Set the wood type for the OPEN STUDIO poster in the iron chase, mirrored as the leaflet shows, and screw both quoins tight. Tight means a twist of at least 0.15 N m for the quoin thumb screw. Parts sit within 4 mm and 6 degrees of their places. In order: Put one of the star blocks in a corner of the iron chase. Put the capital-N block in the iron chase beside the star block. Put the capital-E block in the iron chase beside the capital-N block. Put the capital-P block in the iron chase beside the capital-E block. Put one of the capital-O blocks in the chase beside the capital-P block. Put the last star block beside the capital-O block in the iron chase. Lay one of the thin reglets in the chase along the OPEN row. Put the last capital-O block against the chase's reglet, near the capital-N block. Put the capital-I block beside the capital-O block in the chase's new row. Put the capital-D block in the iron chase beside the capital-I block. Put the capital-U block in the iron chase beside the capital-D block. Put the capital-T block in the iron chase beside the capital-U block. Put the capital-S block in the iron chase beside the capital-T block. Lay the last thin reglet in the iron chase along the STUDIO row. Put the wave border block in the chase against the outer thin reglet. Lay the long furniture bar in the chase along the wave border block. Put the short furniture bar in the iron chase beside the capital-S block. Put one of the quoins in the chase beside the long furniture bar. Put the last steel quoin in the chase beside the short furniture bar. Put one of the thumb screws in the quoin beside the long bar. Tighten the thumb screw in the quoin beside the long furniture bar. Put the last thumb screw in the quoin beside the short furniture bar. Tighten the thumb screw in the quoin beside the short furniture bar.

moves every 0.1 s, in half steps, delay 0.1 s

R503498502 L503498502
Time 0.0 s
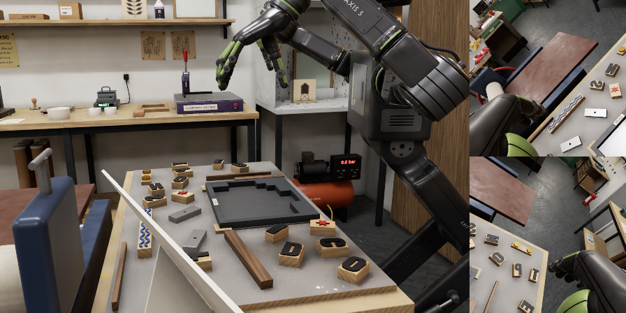C515 R511512540500600500400500505096t515488623i521606624m504606625r487607622l472604602e542482614 L509515449500600500600500493096t515512623i521394624m504394625r487393622l472396602e584516419

E490501
E465502
E432504
E403506
L501496503 E390507
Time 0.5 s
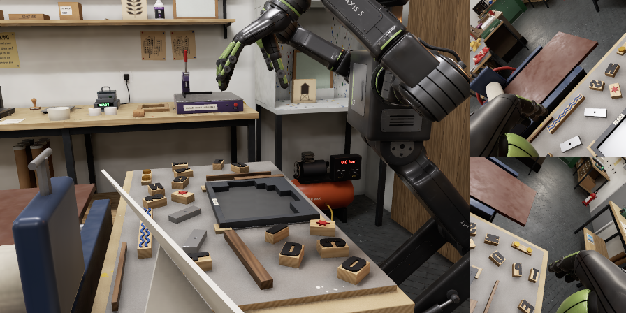C515 R511512540500600500400500505096t515488623i521606624m504606625r487607622l472604602e542482613 L509515449500600501600500493096t515512623i521394624m504394625r487393622l472396602e584516419

E396507
E422505
hold
hold
hold
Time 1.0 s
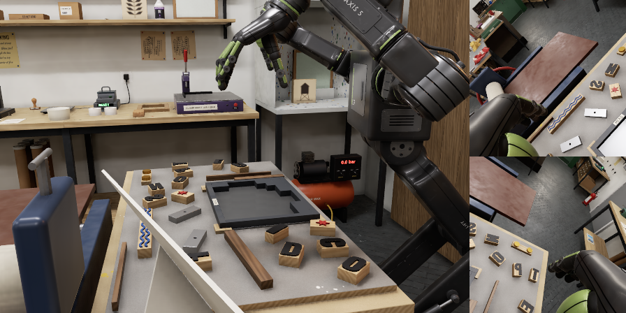C515 R511512540500600500400500505096t515488623i521606624m504606625r487607622l472604602e542482613 L509515449500600501600500493096t515512623i521394624m504394625r487393622l472396602e584516419

hold
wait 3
B500502502
B500509507
B500520514
R502498494 B499531522
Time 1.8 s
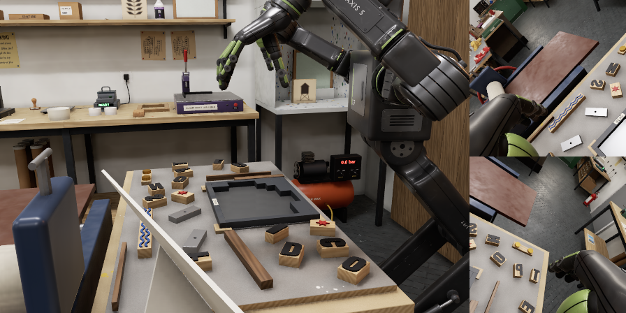C515 R511512538500600500400500505096t515488623i521606624m504606625r487607622l472604602e541482611 L510514448500600500600500494096t515512623i521394624m504394625r487393622l472396602e585516417

B498540529
B498547534
B498551537
B498552537
B498549536
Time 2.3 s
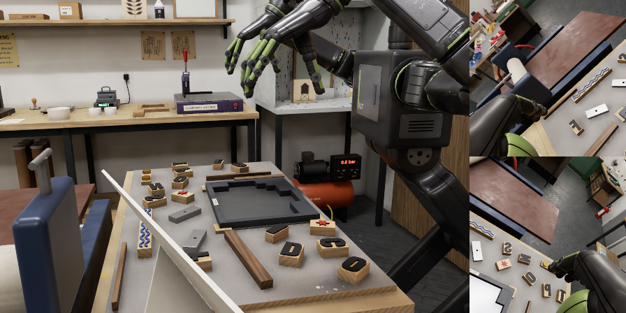C515 R513512503500600500400500494096t515488623i521606624m504606625r487607622l472604602e535482580 L522515413500600501600500505096t515512623i521394624m504394625r487393622l472396602e600516392

B498544533
B498538528
B499530521
B499519514
hold
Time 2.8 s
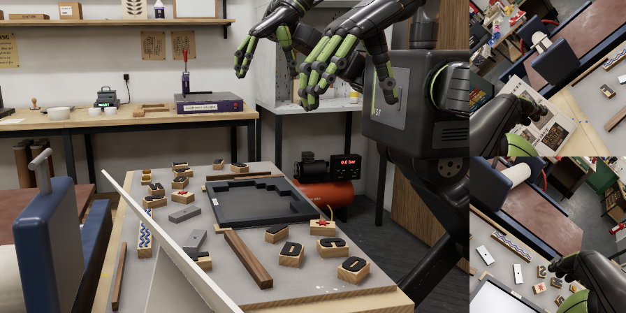C515 R519512469500600500402500482096t515488623i521606624m504606625r487607622l472604602e532482549 L538515381499600501599500517096t515512623i521394624m504394625r487393622l472396602e617516369

hold
hold
hold
hold
hold
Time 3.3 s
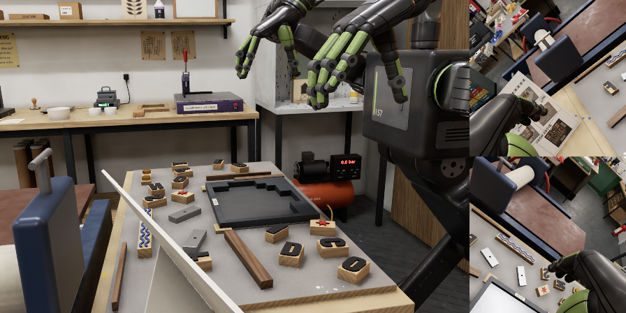C515 R520512469500600500402500481096t515488623i521606624m504606625r487607622l472604602e532482547 L539514380500600500598500517096t515512623i521394624m504394625r487393622l472396602e619516367

hold
hold
hold
hold
hold
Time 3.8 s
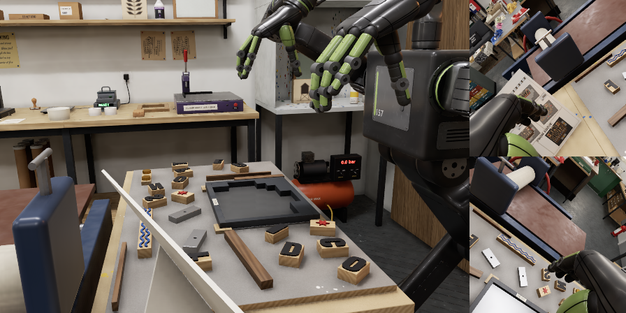C515 R520512467500600500402500481096t515488623i521606624m504606625r487607622l472604602e532482546 L540515379500600500598500518096t515512623i521394624m504394625r487393622l472396602e619516367

Li499500500m500507500r500502500
Li497500500m500533494r500520501l501508504
Li495500500m501555473r501552487l503537506
Lm502549457r502561457l507561486
Li497500500m502525462r502539448l506551460
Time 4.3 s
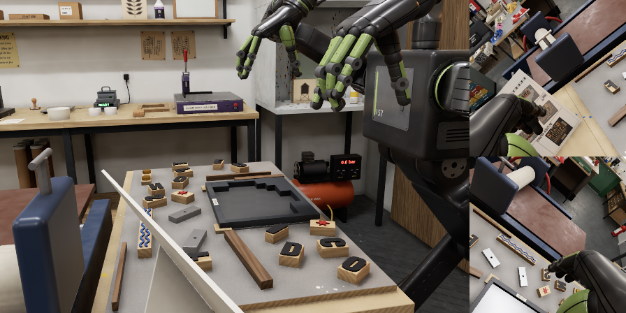C515 R520512467500600500402500481096t515488623i521606624m504606625r487607622l472604602e532482546 L540515378500600501598500518084t515512623i518395624m504431616r488421621l473411608e619516367

Lm501507480r502512463l504524457
Lm500502493r501501489
Lm500501495r500500498
Lm500500496r500500498
R504500501498500500500 Ll500500498
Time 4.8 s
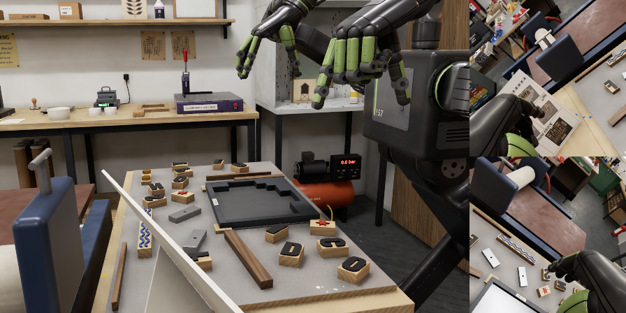C515 R520512467500600500402500481096t515488623i521606624m504606625r487607622l472604602e532482546 L540515379500600500598500518071t515512623i515395624m506457577r490460570l479462564e619516367

R507504495495500495500 Lr500500498
R510508490490500490500 Lr500500498l500500498
R515514483485502483500e494512497 Ll500500498
R521520475480502476500e492516499
R526520468475504471500e488522498
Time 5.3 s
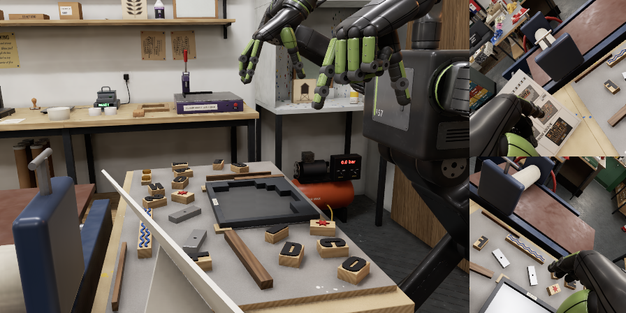C515 R522514464507600493402506482096t515488623i521606624m504606625r487607622l472604602e531484546 L540515379500600500598500518072t515512623i515395624m506456574r490460566l479461561e619516367

R534520461470506464500e486528497
R539518454468508455500e485536495
R544514451463512446500e484540497
R548506448460516440500e484544501
R550496448460520432500e483548503
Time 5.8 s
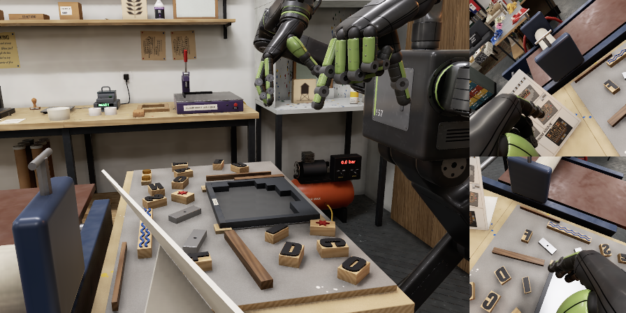C515 R533519451541584466409537482096t515488623i521606624m504606625r487607622l472604602e527492546 L540515378500600500598500518072t515512623i515395624m506456574r490460566l478462560e619516367

R548482450460524421500e483554503
R542468451462528411500e484562501
R529454454463532404500e486568501
R510442459465534394500e489570506
R486436467467536382500e491576506
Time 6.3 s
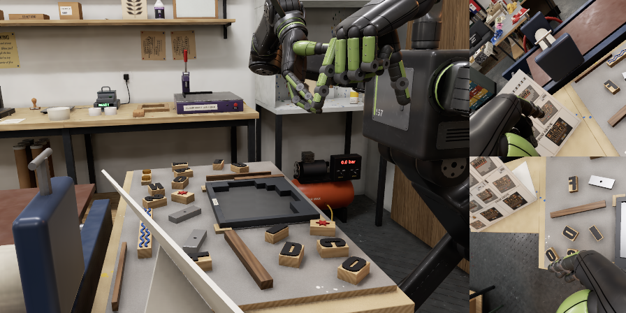C515 R545511435570520431453585477096t515488623i521606624m504606625r487607622l472604602e523507547 L540515379499600500598500518072t515512623i515395624m506456574r490460566l478462560e619516367

R460434476470538374500e493580507
R433440488476536367500e499584508
R403456498478534358500e503584507
R374478509479532352500
R354508520479530348500
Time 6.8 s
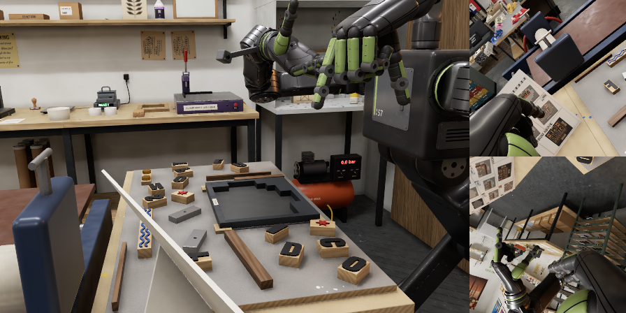C515 R529492429513443419549575455096t515488623i521606624m504606625r487607622l472604602e522528549 L540515379500600500598500518072t515512623i515395624m506456574r490460566l478462560e619516367

R342544532478528343500
R337584543477526339500
R346626553475526339500
R363660558473528340500
R387678562471532348500e535574511
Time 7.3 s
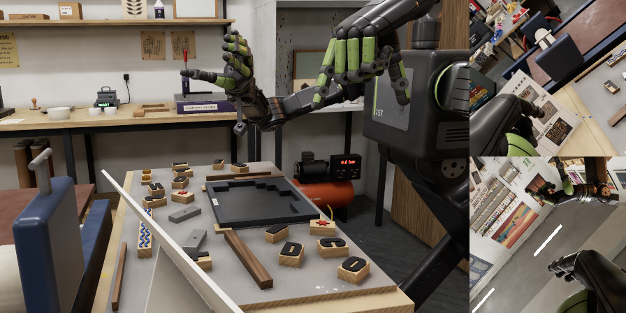C515 R484510437424484437564460434096t515488623i521606624m504606625r487607622l472604602e527550553 L540515379500600500598500518072t515512623i515395624m506456574r490460566l478462560e619516367

R413674565473536363500e529556507
R435652565477542382500e519534506
R451618564485546404500e508512501
R460582564490548421500e496494497
R466554563496548436500e487480494
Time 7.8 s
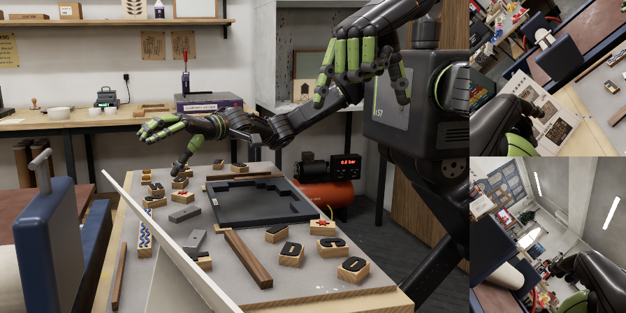C515 R463552453433560455469423444096t515488623i521606624m504606625r487607622l472604602e533562555 L540515379500600500598500518072t515512623i515395624m506456574r490460566l478462560e620516367

R472534564498550447500e483472493
R480522565499550453500e483468491
R490518565500550457500e485468491
R498514567501548462500e485468493
R504510564501548464500e485470491
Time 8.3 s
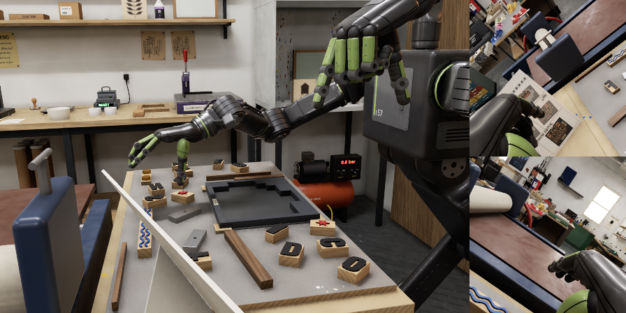C515 R456567472462590478412458480096t515488623i521606624m504606625r487607622l472604602e530556554 L540515379499600500598500518072t515512623i515395624m506456574r490460566l478462560e620516367

R509506563502546468500e487472492
R514502557503544472500e489472492
R516496556502542476500e489474492
R519494550504540478500e491476492
R520494546506536481500e491476492
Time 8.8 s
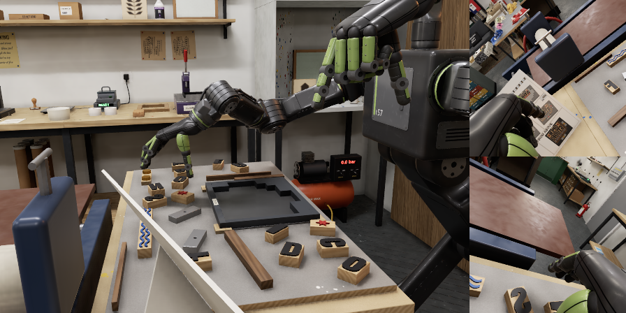C515 R459570488482598490403485520096t515488623i521606624m504606625r487607622l472604602e527549554 L540515379500600500598500518072t515512623i515395624m506456574r490460566l478462560e620516367

R521490542505532483500e493478495
R521490539505528487500e495484495
R518490532504526489500e495484493
R517490528504522491500e495484495
R516492521503516493500e497490495
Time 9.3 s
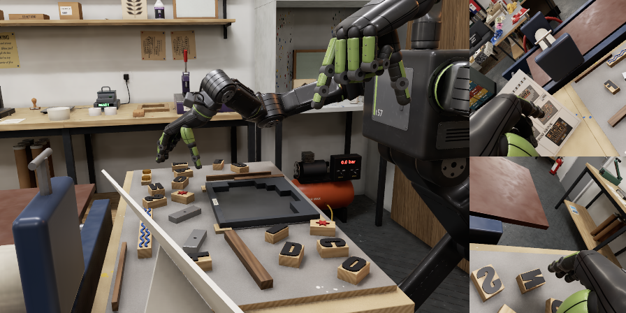C515 R464568499495600497412497547096t515488623i521606624m504606625r487607622l472604602e525544553 L540515379499600500598500518072t515512623i515395624m506456574r490460566l478462560e620516367

R511492518503512494500e497490495
R508494512503510496500
R505496507
hold
hold
